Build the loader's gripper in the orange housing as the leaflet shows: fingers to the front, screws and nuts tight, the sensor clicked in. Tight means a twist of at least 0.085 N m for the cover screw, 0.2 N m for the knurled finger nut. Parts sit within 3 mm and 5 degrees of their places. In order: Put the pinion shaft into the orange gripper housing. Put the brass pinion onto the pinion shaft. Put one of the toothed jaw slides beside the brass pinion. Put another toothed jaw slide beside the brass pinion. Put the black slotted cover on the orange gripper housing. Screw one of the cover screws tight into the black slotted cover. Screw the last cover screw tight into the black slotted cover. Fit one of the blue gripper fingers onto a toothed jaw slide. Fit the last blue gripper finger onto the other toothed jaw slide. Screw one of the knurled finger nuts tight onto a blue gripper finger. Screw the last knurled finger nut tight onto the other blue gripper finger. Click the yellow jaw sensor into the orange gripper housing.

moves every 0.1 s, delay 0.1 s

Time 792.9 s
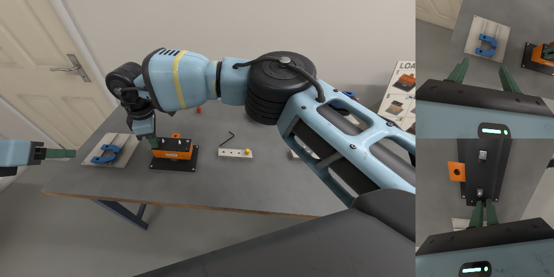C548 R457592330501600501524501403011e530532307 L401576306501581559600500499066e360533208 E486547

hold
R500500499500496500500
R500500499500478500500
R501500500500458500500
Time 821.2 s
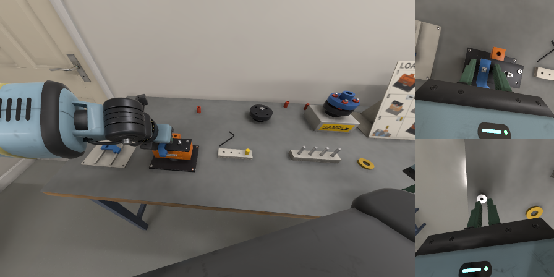C548 R636603283499600500479500598013e644553207 L462590332504584554600499493038e394525267 E486547

L486482503501489500500
L475487504500483500500
L465493506500476500500
L456501507500469500500
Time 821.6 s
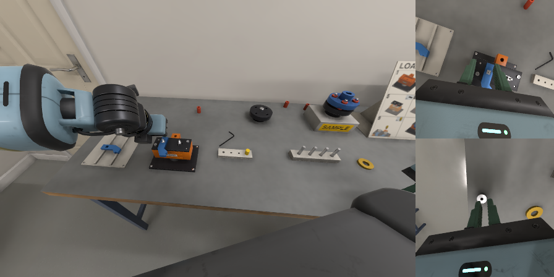C548 R636604283499600500479500598013e644554207 L454584333494584554599499512038e392523265 E486547

L451507507500465500500e500501500
L448511507500462500500e501501501
L447513506500461501500
L447515505500461501500
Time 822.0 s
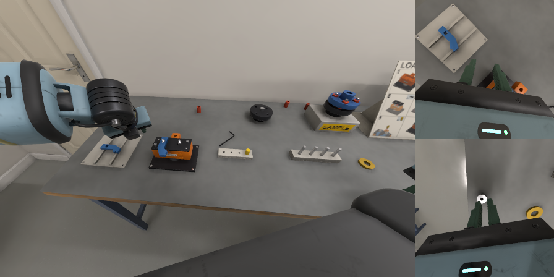C548 R636603283499600500479500598013e644553207 L433587336468584543579499561038e392523266 E486547

L449518504500462501500
L453517504500465501500
L458517504500469500500
L466514503501475500500
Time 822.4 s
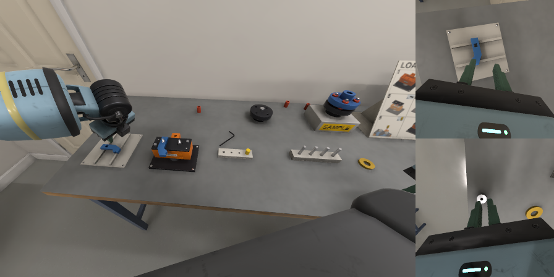C548 R636603283499600500479500598013e644553207 L414593338451584523542500591038e393528268 E486547

L474511502500480501500
L483507501500487501500
L490505501500492500500
hold
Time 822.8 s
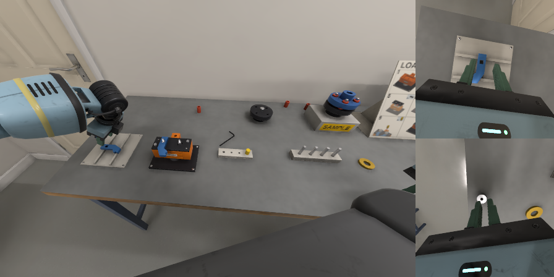C548 R636603283499600500479500598013e644553207 L401599338446584506511500599038e395534270 E486547

L499500500
hold
hold
L500504499500499500500
L500509498
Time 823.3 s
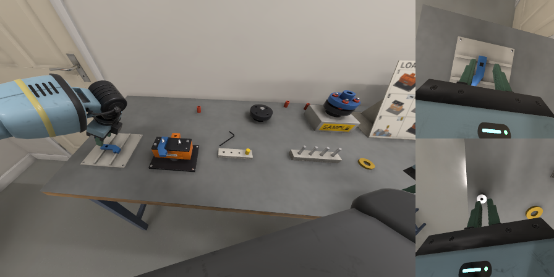C548 R636603283499600500479500598013e644553207 L401599338446584505509500600038e395534270 E486547

L501516497500499500500e502504502
L501520497
L501518499
L500513500
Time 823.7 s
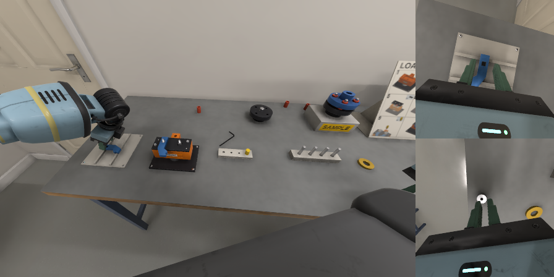C548 R636603283499600500479500598013e644553207 L401605338446584504508500600038e396536271 E486547

L500506500
hold
hold
hold
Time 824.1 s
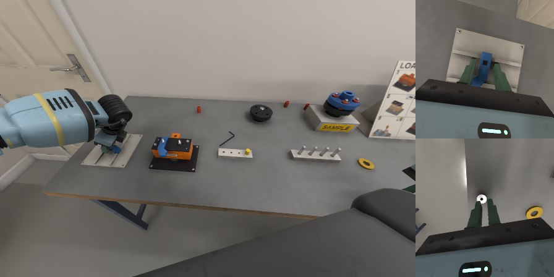C548 R636603283499600500479500598013e644553207 L401609337446584504508500600038e396538271 E486547

L500499500500500500462
hold
hold
hold
hold
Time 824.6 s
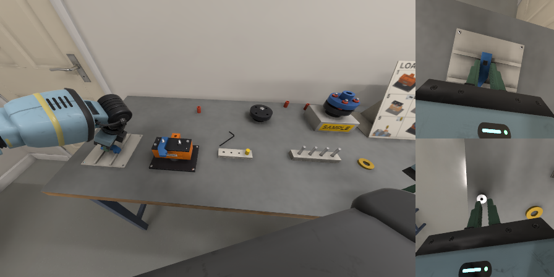C548 R636603283499600500479500598013e644553207 L401609337446584504508500600021e396538271 E486547

hold
L501495500
L503490500500501500500
L510485499500506500500
L518483498500512500500
L528480497500518501500
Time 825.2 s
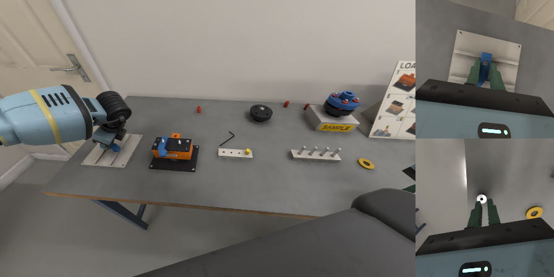C548 R636603283499600500479500598013e644553207 L403605337446584506511500599021e395536271 E486547

L537478495500523500500
L545477495500527500500
L548478494500530500500
L551479494499531500500e504482498
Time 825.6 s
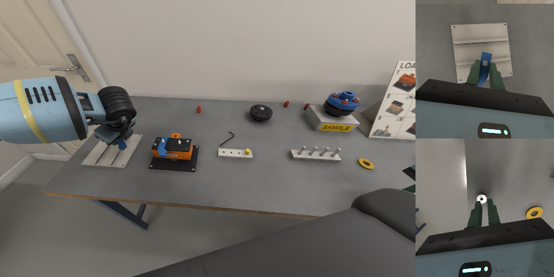C548 R636603283499600500479500598013e644553207 L421595335452583527548499588021e394528269 E486547

L551480494499531500500e506482499
L552481493500531500500e507485500
L553483492500532499500
L554485492499532499500
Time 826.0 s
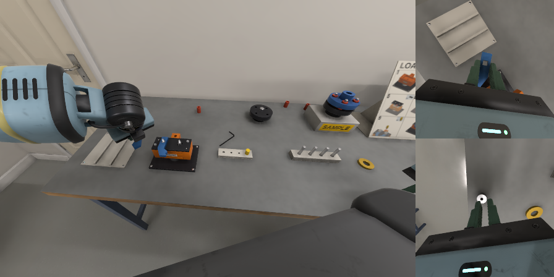C548 R636603283499600500479500598013e644553207 L440587333466583543579500562021e396522268 E486547

L554486493499532500500
L552490492500530500500e510493504
L547494492500528499500
L537499493500522499500
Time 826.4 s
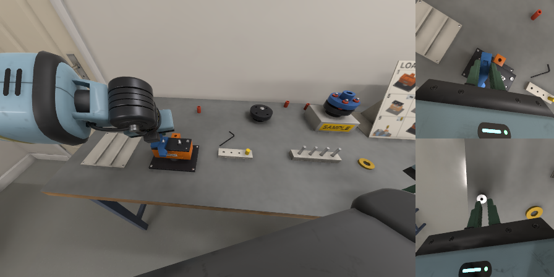C548 R636603283499600500479500598013e644553207 L463581330489584554598500519021e400519270 E486547

L527505495500516500500
L516509497500510500500
L508510499500505500500
L503507499
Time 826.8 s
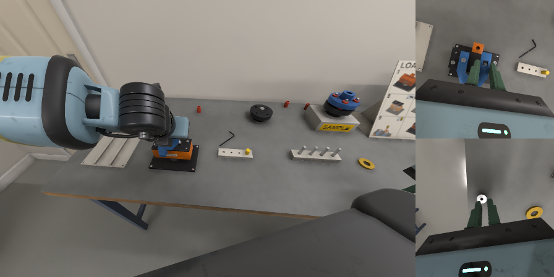C548 R636603283499600500479500598013e644553207 L475582327503584555600500494021e403520272 E486547

hold
hold
hold
L499504500499500499500
L499508500
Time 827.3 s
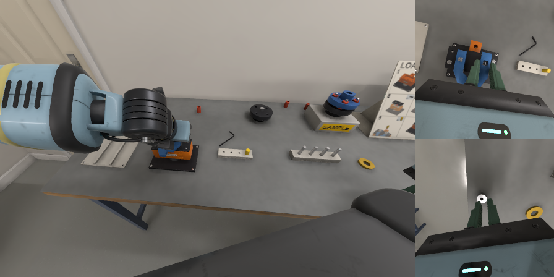C548 R636603283499600500479500598013e644553207 L476584327504584555600500492021e403522272 E486547

L499510500500500499500
L500509500
hold
L500502500
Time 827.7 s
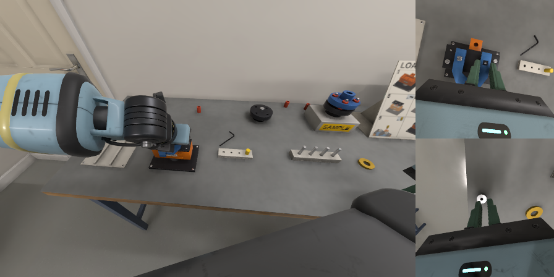C548 R636603283499600500479500598013e644553207 L476588327505584554600498492021e402524273 E486547

hold
hold
L500503500
L500506500e502500501
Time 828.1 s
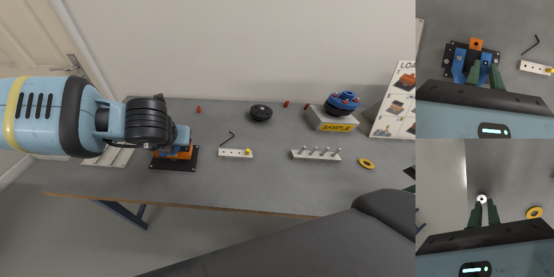C548 R636603283499600500479500598013e644553207 L476588327505584554600498492021e402524273 E486547

L500507500
L500505500
L500504499
hold
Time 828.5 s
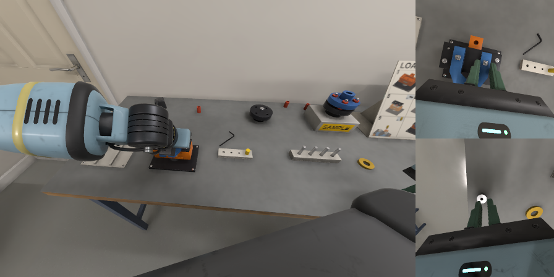C548 R636603283499600500479500598013e644553207 L476591327505584554600498492021e403525273 E486547

hold
hold
L500501500499500500517
hold
L500500500500500500500
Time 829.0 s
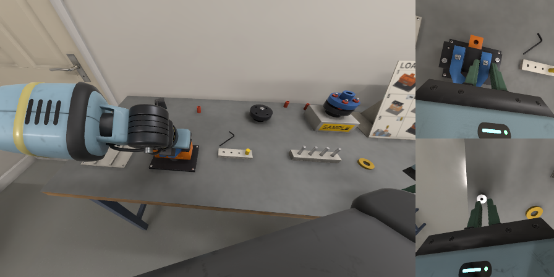C548 R636603283499600500479500598013e644553207 L476591327505584554600498492032e403525273 E486547

hold
hold
hold
R500500500500500500528
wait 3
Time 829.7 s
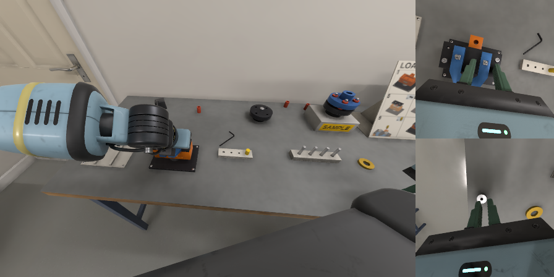C548 R636603283499600500479500598013e644553207 L476591327505584554600499492038e403525273 E486547

hold
hold
hold
hold
R500502499
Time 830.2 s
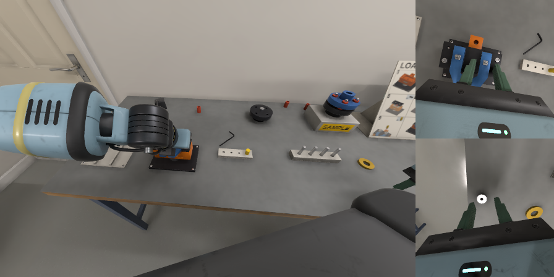C548 R636603283499600500479500598041e644553207 L476591327505584554600499492038e403525273 E486547

R501506497
R501513496500500499500
R501519496
R501520497
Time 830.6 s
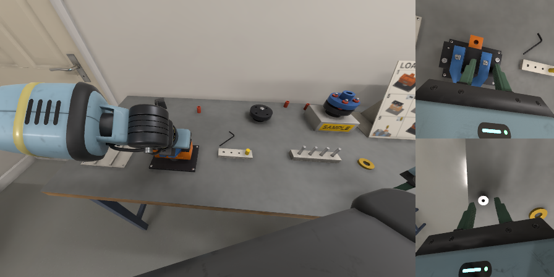C548 R636607282500600500479500598041e643553206 L476591327505584554600499492038e403525273 E486547

R501516498e499504499
R500510499
hold
hold
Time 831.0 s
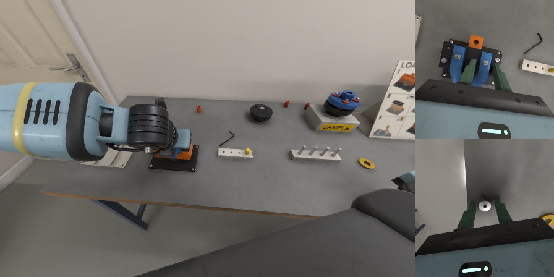C548 R636613281500600500479500598041e643554205 L476591327505584554600499492038e403525273 E486547

hold
R500500500500499500460
hold
hold
hold
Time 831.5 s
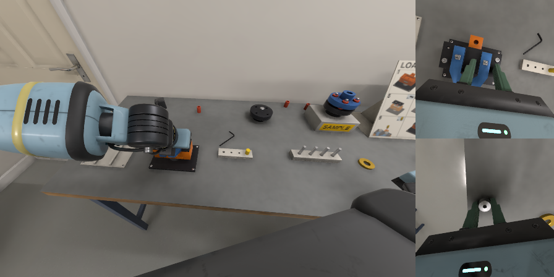C548 R636613281500600500479500598024e643554205 L476591327505584554600499492038e403525273 E486547

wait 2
L500495500
L497490499
L488486497
R500499500 L477486494
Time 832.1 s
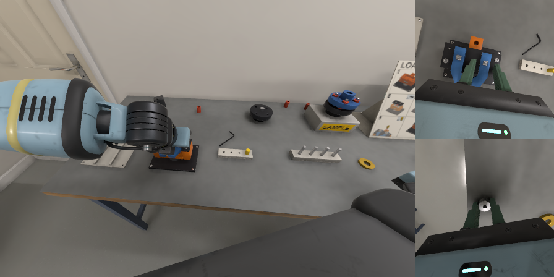C548 R636613281500600500479500598024e643554205 L475588327505584554600499492038e400523271 E486547

R499493500 L464486490501499500500e470491476
R497486501 L454487487e463492468
R490481502500497500500 L449489485501499500500e461497463
R480479505499493500500 L447491485501498501500e460501459
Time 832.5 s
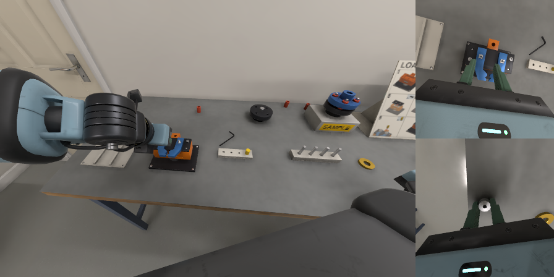C548 R635609282500600500478500598024e643553205 L459582322505583555600499493038e385521258 E486547

R467479509499489500500 L447492485e462505456
R457480512500486500500 L448492485501499500500e466506453
R451482513500484500500 L448493485501498500500
R449483513499483500500 L447493485
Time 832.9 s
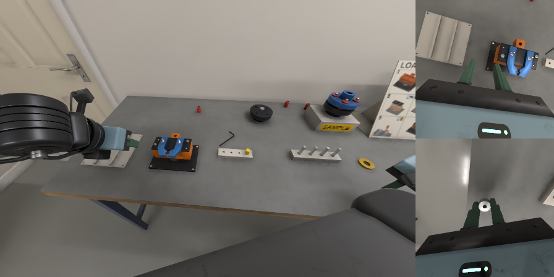C548 R620600286501600500462500592024e646551216 L436579315503582557600499495038e370524238 E486547

R448486513499483500500e506494549 L447494485500499501500
R447487514500483501500e504494554 L448495486501499501500
R447488514500482501500e500490559 L451495487
R447489514499482501500 L456496488501498500500
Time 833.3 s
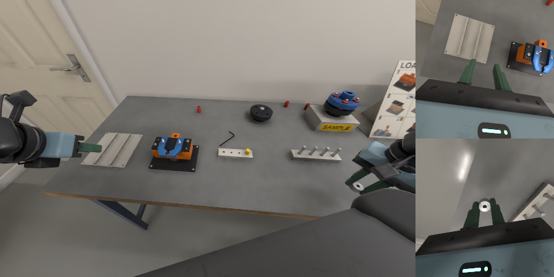C548 R601594291501600500442501582024e648549232 L416576310502581558600500497038e363529222 E486547

R447490515499482500500 L468497491
R447490515500482500500 L481498495
R447491515500483501500 L491499498
R447492514500483501500e470484562
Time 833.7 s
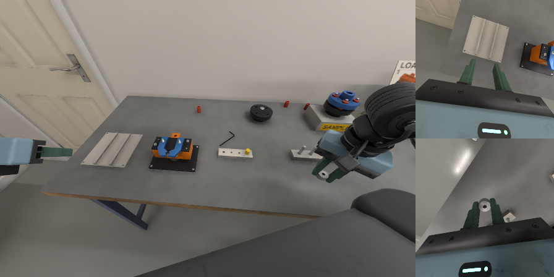C548 R575589299502600500420501560024e641541267 L402575306501581559600500499038e360534208 E486547

R447492514500482501500e465483559
R447491515500482500500e460483553
R446492515500482501500e456485548
R446493515500482501500
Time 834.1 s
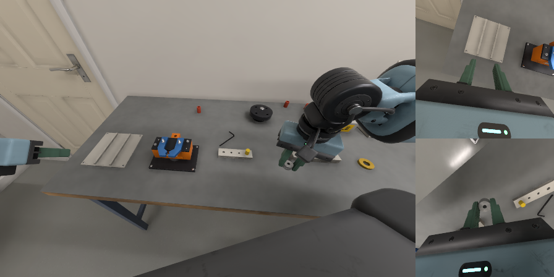C548 R552585306502600500407502538024e623535291 L401575306501581559600500499038e360534208 E486547

R447494514500482500500
R446493515500482500500
R446494515500482501500e449492529
R446495515501482501500e449492523
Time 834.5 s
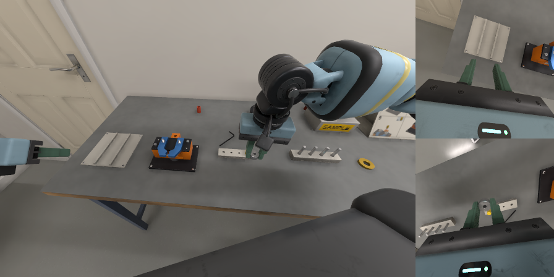C548 R532583311502600500401502515024e607532304 L401575305501581559600500499038e360534208 E486547

R446495515501482501500e448495519
R446495515500482501500e447498516
R446496516500482501500e447499512
R446497516501482501500e448499508
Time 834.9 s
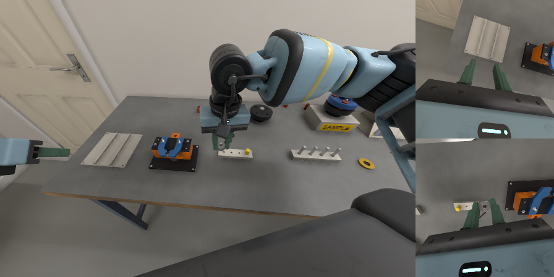C548 R505580319501600500401501485024e578529314 L401575305501581559600500499038e360534208 E486547

R446498516501482501500
R446499516501482501500
R446502516501483501500
R448503516501483501500
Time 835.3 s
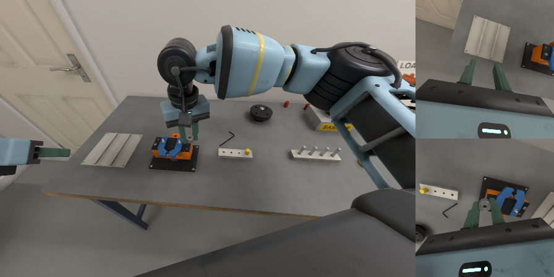C548 R482580325501600500409501459024e554531314 L401575306501581559600500499038e360534208 E486547

R455506514501485501500
R465509511501488500500
R479511507501493500500
R491510505501497501500
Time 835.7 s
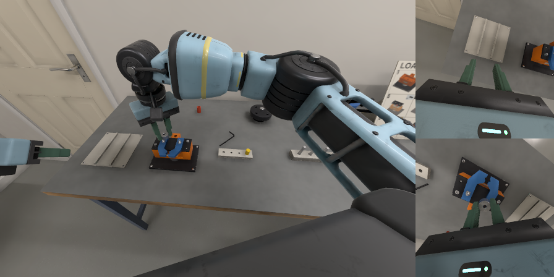C548 R466582330501600501418501443024e540533311 L401575306501581559600500499038e360534208 E486547

R498507503
R500503502500500500500
hold
hold
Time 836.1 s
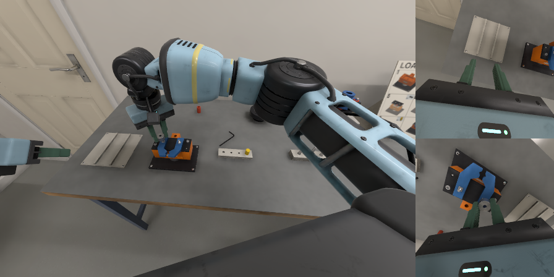C548 R463585331501600501420501440024e537534310 L401575306501581559600500499038e360534208 E486547

R501500500500496500500
R501500500500492500500
R501500501500487500500
R501501501500483500500
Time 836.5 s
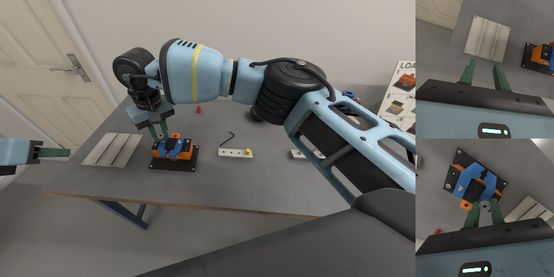C548 R463585331501600501425501434024e537535311 L401575306501581559600500499038e360534208 E486547

R501501501500481500500
R500501501500481500500
R500501501500485500500
R500501500500490500500
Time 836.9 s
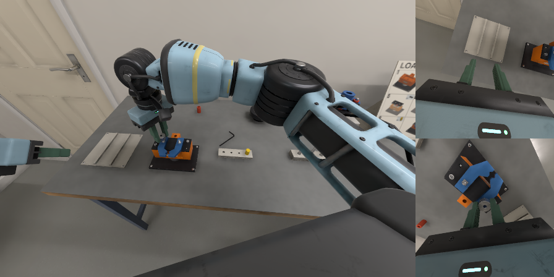C548 R464586332501600501443501418024e537535311 L401575306501581559600500499038e360534208 E486547

R500500500500495500500
R500500500500498500500
hold
hold
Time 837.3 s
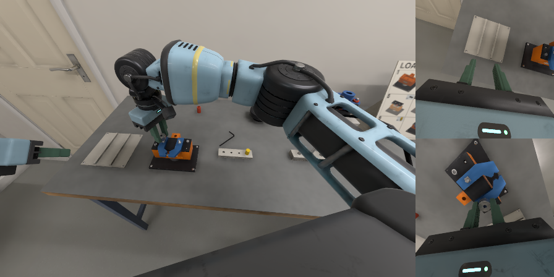C548 R464586332501600501451501413024e537536311 L401575306501581559600500499038e360534208 E486547

R500503500
R500505500
R500507500
R500506500
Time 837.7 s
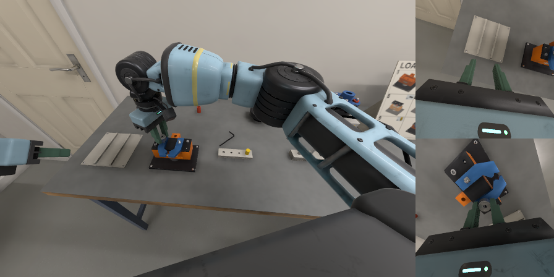C548 R464588332501600501451501413024e537537311 L401575306501581559600500499038e360534208 E486547

R501504500
hold
hold
R500501500
R500501500500503500500
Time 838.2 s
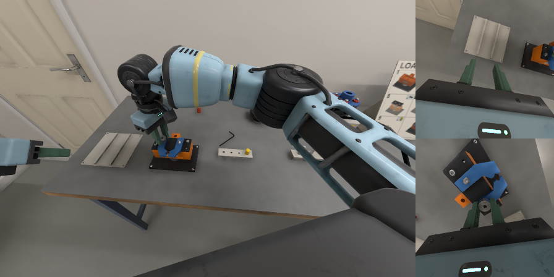C548 R464589332501600501451501413024e537537311 L401575306501581559600500499038e360534208 E486547

R500501500500522500500
R500501500499542500500
R500501500499552500500e500496500
R500501500499554499500
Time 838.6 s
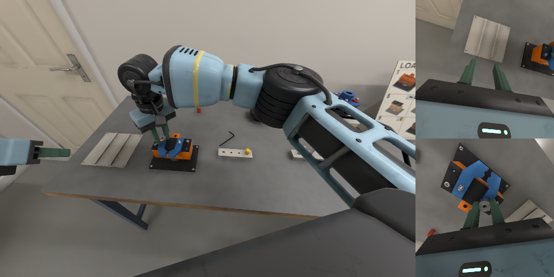C548 R464589332500600501415501447024e538536311 L401575305501581559600500499038e360534208 E486547

R500501500499554499500
R500501500500554500500
R499501500500554500500
R499501500499554500500
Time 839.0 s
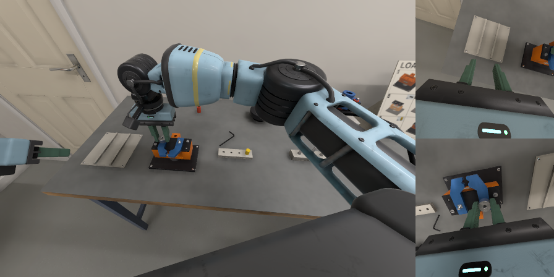C548 R464589332501600501403500524024e537535311 L401575305501581559600500499038e360534208 E486547

R499501500499554500500
R499501500499554500500
R499501499499554499500
R499501499500554499500e499493498
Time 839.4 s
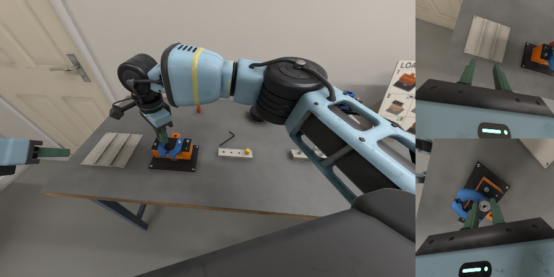C548 R464588332501600501450500587024e537534311 L401575305501581559600500499038e360534208 E486547

R499501499500553500500
R499501500499550500500
R500501500499532500500
hold
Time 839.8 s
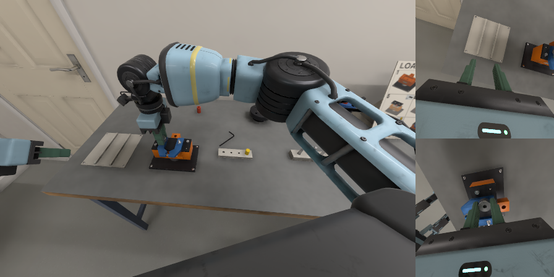C548 R463589332501600501514499599024e537532310 L401575306501581559600500499038e360534209 E486547

R500501500500502500500
hold
hold
R500501500499521500500
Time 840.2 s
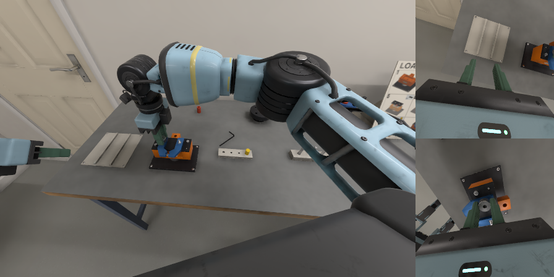C548 R463589332501600501516499599024e537532310 L401575306501581559600500499038e360534209 E486547

R500501500499543500500
R500501500499553500500
R500501500499554499500
R500501500499554499500
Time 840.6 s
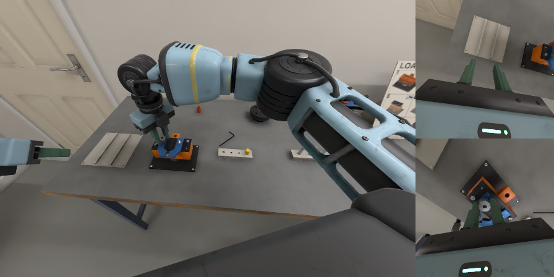C548 R463589332501600501576499565024e537531310 L401575306501581559600500499038e360534209 E486547

R500501500500554499500
R500501500500554500500
R500501500500554500500
R500501500499554500500
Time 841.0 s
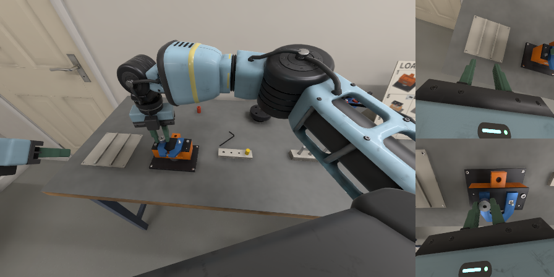C548 R463589332501600501600500491024e537529310 L401575306501581559600500499038e360534209 E486547

R500501500499554499500e497492498
R500502500499554499500
R500502500500554500500
R500501500500554500500
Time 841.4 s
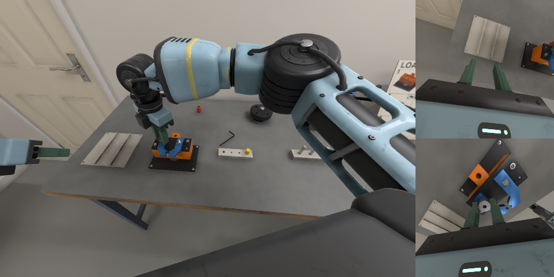C548 R463588332501600501570500429024e536526309 L401575305501581559600500499038e360534208 E486547

R500502500499550499500
R500501499499532500500
hold
hold
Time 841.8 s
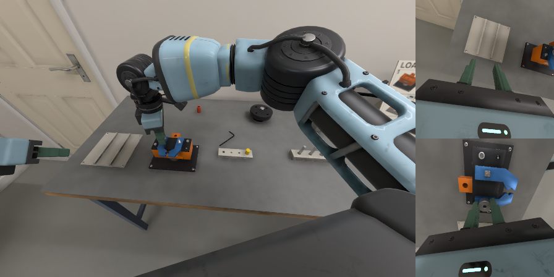C548 R463588332500600501520501402024e536524308 L401575305501581559600500499038e360534208 E486547

hold
R500502500500500500510
R500502500500500499507
hold
hold
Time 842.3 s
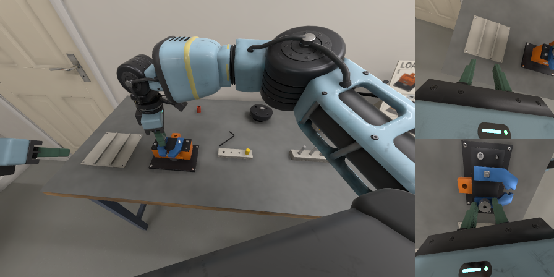C548 R463589332501600501519501402033e536524308 L401575305501581559600500499038e360534208 E486547

R500499500499488501500
R500499500500467501500
R500500500500452501500
R500500499500447500500
